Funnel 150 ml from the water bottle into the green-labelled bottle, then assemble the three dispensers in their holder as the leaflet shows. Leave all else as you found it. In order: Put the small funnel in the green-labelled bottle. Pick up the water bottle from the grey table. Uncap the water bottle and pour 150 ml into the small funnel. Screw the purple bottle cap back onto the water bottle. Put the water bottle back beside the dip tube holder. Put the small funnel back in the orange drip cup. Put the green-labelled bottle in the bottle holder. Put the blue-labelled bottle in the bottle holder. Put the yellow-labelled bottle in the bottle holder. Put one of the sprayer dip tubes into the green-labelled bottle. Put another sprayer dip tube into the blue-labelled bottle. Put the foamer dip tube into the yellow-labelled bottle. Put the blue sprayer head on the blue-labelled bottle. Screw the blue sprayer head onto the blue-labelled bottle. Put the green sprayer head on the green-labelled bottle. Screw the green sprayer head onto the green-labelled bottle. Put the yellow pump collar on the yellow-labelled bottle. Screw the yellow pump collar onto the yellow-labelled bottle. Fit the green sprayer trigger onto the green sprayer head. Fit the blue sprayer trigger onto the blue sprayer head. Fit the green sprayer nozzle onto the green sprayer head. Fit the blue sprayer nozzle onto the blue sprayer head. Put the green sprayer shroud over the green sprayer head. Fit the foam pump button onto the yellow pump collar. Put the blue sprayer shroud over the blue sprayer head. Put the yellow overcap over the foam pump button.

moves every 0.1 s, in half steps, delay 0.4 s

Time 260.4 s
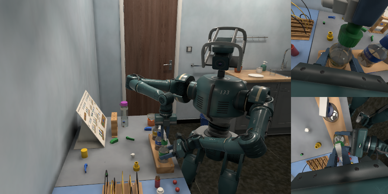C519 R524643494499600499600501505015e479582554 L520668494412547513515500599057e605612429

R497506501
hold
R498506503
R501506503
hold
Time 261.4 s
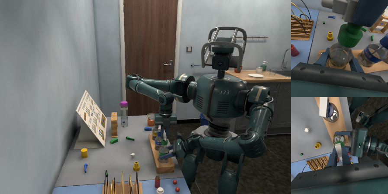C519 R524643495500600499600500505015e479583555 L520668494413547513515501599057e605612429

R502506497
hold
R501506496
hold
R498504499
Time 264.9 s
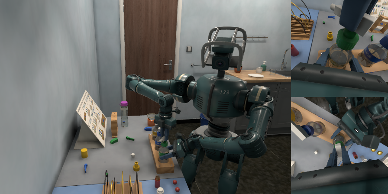C519 R524645494500600501566501425015e479583553 L520668494413547513515500599057e605612429

R502504497497604498500
R502502497497604498500e499494504
R502502497497604498500
R501504496497606498500
R501502496495606497500e501496506
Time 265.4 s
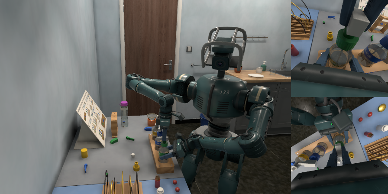C519 R524645494499600501476501403015e479581553 L520668494413547513515500599057e605612429

R501502496495604497500
R502502494496604499500
R502502494496606499500
R499502494496606499500e501496503
R499502494496604499500
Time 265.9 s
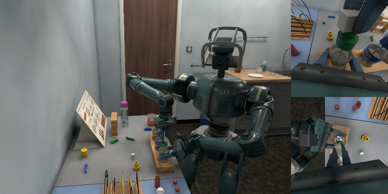C519 R524645495499600501407500464015e480580553 L520668494413547513515500599057e605611429

R499502494494604501500
R499502494494606501500e502490504
R499502494494606501500
R499502494496604502500 L500500500
R498502496497604501500
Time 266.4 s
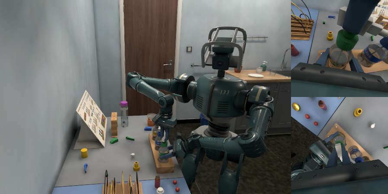C519 R524645495500600502417499556015e480579553 L520668494413547513515500599057e605611429

R498502496497604501500
R498502496496606502500e502490501
R498502496499598502500
R498502496499562502500
R497502498499524502517
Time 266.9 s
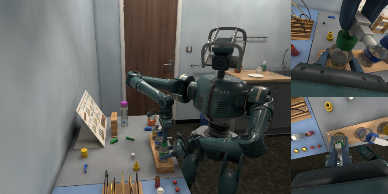C519 R524645494500600502499498600015e480577553 L520668494413547513515500599057e605612429

hold
R498502499
hold
R500498500
R500486500
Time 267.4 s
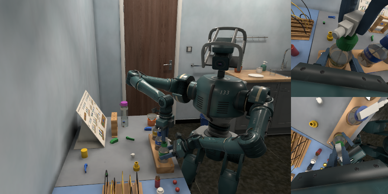C519 R524645494500600501561499579017e481576552 L520668494413547513515500599057e605612429

R500472500499496502500
R500472500500484500500
R500480500500466500500
R500490500500434500500e501496503
R500496500500406500500
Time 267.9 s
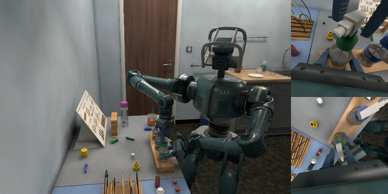C519 R524645494500600501561499580032e481576553 L520668494413547513515501599057e605611429

R500498500500392500500
R500500500500388500500
R500502500499388502500e497510501
R500500500499390502500
R500500500500390500500
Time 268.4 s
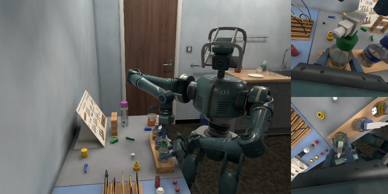C519 R524640494499600501519500598032e481574554 L520668494413547513515501599057e605612429

R500500500500390500500e499506502
R500500500500390500500
R500500500499388502500
R500500500499388502500
R500500500500390500500e499504502
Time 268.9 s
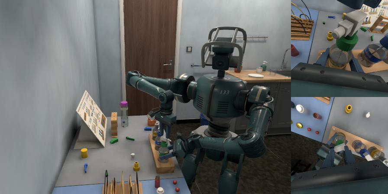C519 R524640494500600500426500567032e480578554 L520668494413547513515501599057e605611429

R500500500500390500500
R501502498500394500500
R502514501500418500500
R500524500500448500500
R500526500499476502500
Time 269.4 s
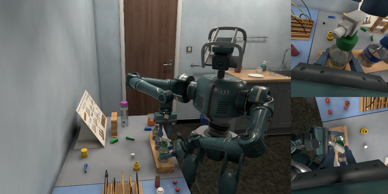C519 R524640494500600499404500472032e480579554 L520668494413547513515501599057e605611429

R500524500500492500500
R500514500
hold
R500500500
R500500500500500500468
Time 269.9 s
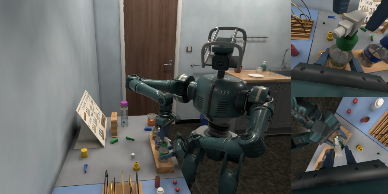C519 R524644494500600499439500421032e479583554 L520668494413547513515501599057e605611429

hold
hold
hold
hold
hold
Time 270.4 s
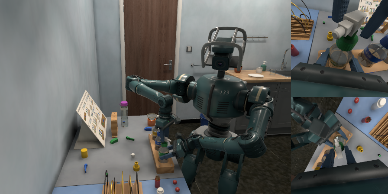C519 R524646494501600500440500420028e479584554 L520668494413547513515501599057e605611429

hold
hold
R498500499499544502500e502494497
R498500499499588502500
R499500497500606500500
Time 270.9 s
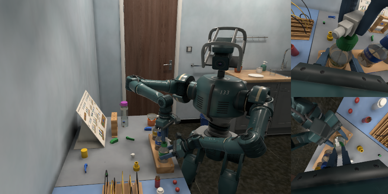C519 R524646494501600500440501420015e479584554 L520668494413547513515500599057e605611429

R501500498500606500500e501492498
R501500498500606500500
R500500500498608499500
R500500500499608497500e501492503
R501500498499606497500
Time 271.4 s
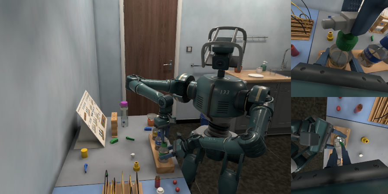C519 R524646494500600500409500459015e479583553 L520668494413547513515500599057e605611429

R501500498499606497500
R501500498499606497500
R501500498497608498500
R501500498497608498500e502494501
R502500497497606498500
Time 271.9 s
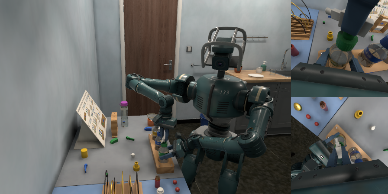C519 R524646494499600500415499553015e480581553 L520668494413548513515500599057e605611429

R502500497497606498500
R502500497497606498500e499496504
R502500497495600497500
R502500497497564498500
R501500496497524498517
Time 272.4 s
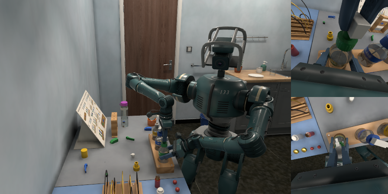C519 R524646494498600502498498600015e480580552 L520668494413547513515501599057e605611429

hold
hold
hold
R503498499
R501486498
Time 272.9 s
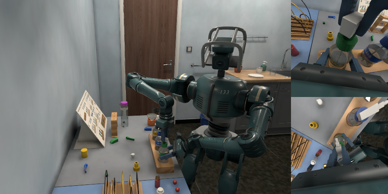C519 R524646494499600502561499579020e480579552 L520668494413547513515501599057e605611429

R500474500499496502500
R499472502499484502500
R499478502500466500500
R500488500500434500500e502498501
R501496498500406500500
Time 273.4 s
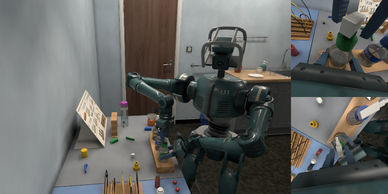C519 R524645494500600501561499580032e480579552 L520668494413547513515501599057e605611429

R500500500500392500500
R500502500500390500500e499506502
R500502500500390500500
R500500500499388502500
R500500500499388502500
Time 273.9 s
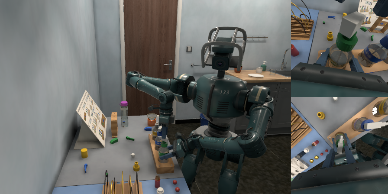C519 R524640494499600500519500598032e480578553 L520668494413547513515501599057e605611429

R500500500500390500500e500502500
R500500500500390500500
R500500500499388502500
R500500500499388502500
R500500500500390500500
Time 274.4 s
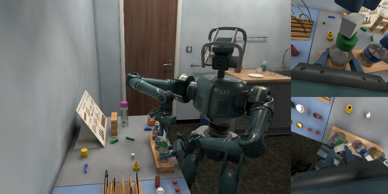C519 R524640494500600499426500567032e480580554 L520668494413547513515501599057e605611429

R500500500500390500500e500504500
R500502500499394502500
R500512500499418502500
R500524500500448500500
R500528500500476500500
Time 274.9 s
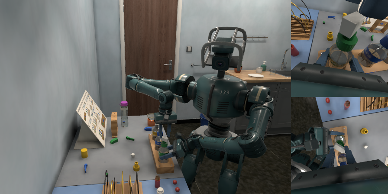C519 R524640494500600499404500472032e479583554 L520668494413547513515501599057e605611429

R500524500
R502514501
R500504500500500500500
hold
R500500500500500500468
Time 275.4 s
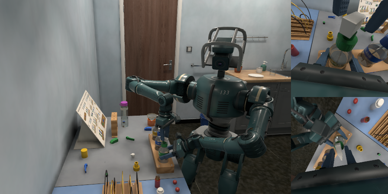C519 R524644494500600499439500421032e479585554 L520668494413547513515501599057e605611429

hold
hold
hold
hold
hold
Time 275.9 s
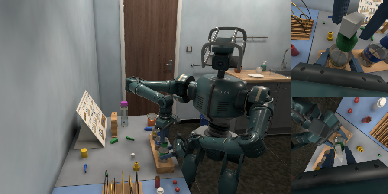C519 R524646494500600499440500420032e479586554 L520668494413547513515501599057e605611429

hold
hold
hold
R499500497
R498500496
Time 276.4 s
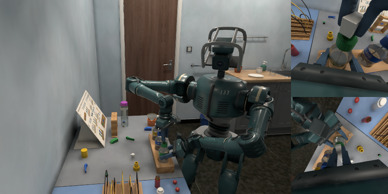C519 R524646494500600499440500420015e479586554 L520668494413547513515500599057e605611429

hold
hold
R499500497500534500500
R499500497500566500500e501492498
R499500497500580500500
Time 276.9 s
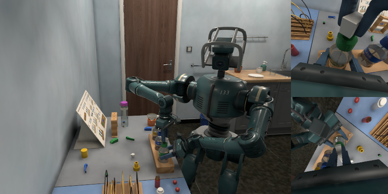C519 R524646494501600500440500420015e479586553 L520668494413547513515500599057e605611429

R499500497498580499500
R499500497498580499500
R499500497498578499500
R499500497498564499500
R501500498498548499500
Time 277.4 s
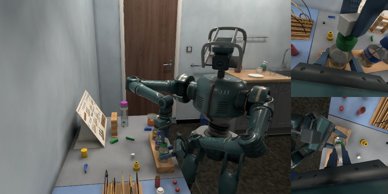C519 R524646494500600500415500448015e479585553 L520668493413547513515500599057e605611429

R501500498498540499500e499492504
R499500497498538499500
R499500497498538499500
R499500497498536499500
R499500497498530499500
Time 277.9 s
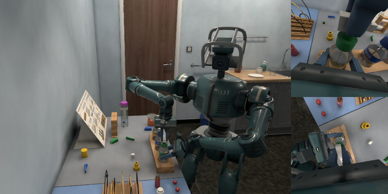C519 R524646494499600500400499506015e479585553 L520668494413547513515500599057e605611429

R499500497498524499500
R499500497498522499500
R499500497498522499500
R500500500500496500500 L500500500500500500500
hold
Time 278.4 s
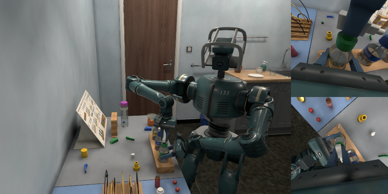C519 R524646494499600500405499531015e479584553 L520668494413547516518500598057e606611429

hold
hold
hold
R500500500500496500517
hold
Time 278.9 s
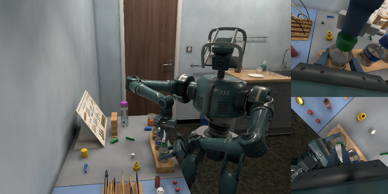C519 R524646494499600500406499534015e479584553 L520668494413547515517500599057e606611429

hold
hold
hold
hold
R500486500
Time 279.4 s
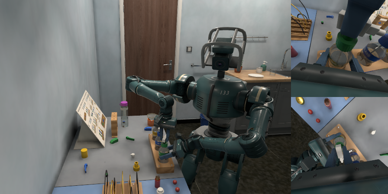C519 R524646494499600500406499533025e479584553 L520668494413547516518500598057e606611429

R500460500
R485442504 L500500500500500500519
R458442516
R430454526
R406468533
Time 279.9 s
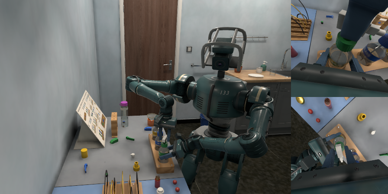C519 R524645494499600500405499533032e479584553 L520668494413547516518500598057e606611429

R391478538 L511494498
R385482536e504510577 L535482494
R390484532500500500500e507506562 L553470489
R398484531e507508548 L561462488
R411486525e505506532 L552446487
